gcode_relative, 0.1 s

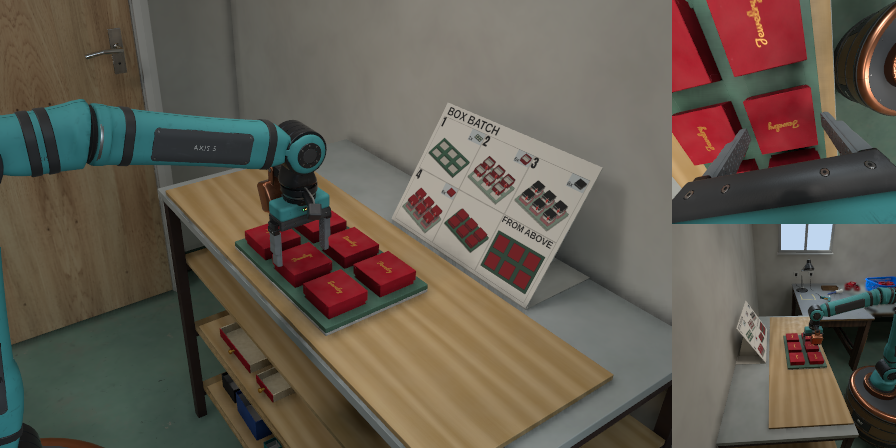R 661 126 78, 0 0 -100, -97 -26 0, 98. Camera 348 -932 780, 30 81 -50, 94 -34 0

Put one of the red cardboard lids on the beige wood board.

G91 G1 X0.0 Y0.1 Z0.4 A0.0 B0.0 C-0.5 S99.7
